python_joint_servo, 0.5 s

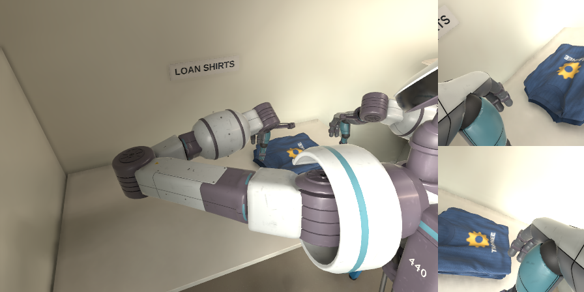R joints 71 55 -61 134 41 -94 73, 573 -171 275, 0 1 -100, 99 -11 0, 66, tips 21 15 153, 30 101 155, 6 101 155. L joints 81 59 -74 132 45 -80 69, 577 172 259, -1 0 -100, -100 6 1, 89, tips 21 -3 154, 30 -113 155, 5 -113 154. Torso joints 537. Base. Camera -274 450 959, 78 -10 -62, -13 -99 -1
right.servo_j([1.244, 0.952, -1.061, 2.334, 0.722, -1.642, 1.280])
right.gripper.move(0.066)
right.move_thumb(0.021, 0.015, 0.153)
right.move_index(0.030, 0.101, 0.155)
right.move_middle(0.006, 0.101, 0.155)
left.servo_j([1.412, 1.036, -1.288, 2.308, 0.788, -1.403, 1.199])
left.gripper.move(0.089)
left.move_thumb(0.021, -0.003, 0.154)
left.move_index(0.030, -0.113, 0.155)
left.move_middle(0.005, -0.113, 0.154)
torso.move(0.537)
base.move(0.000, 0.000, 0.000)

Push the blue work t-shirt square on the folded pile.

finish()
